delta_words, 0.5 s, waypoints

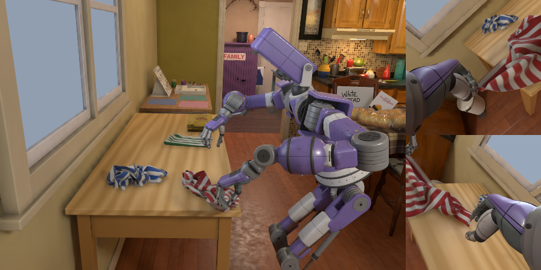R 60 497 1431, -6 100 -4, -85 -7 -52, 36, tips 15 21 125, 21 72 126, 4 73 125, -13 74 121. L 98 560 1012, -5 100 1, 98 5 -17, 0, tips 16 -45 121, 21 -57 124, 4 -54 124, -13 -53 121. Base. Camera 1450, 1 30 95, 100 -2 0

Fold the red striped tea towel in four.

R down 1 near 1 tipaway 0 close 1t500500500i500500500m500500500r500500500 L near 2 ccw 1 open 1t501493497i499506498m500500500r500500500 B500500500
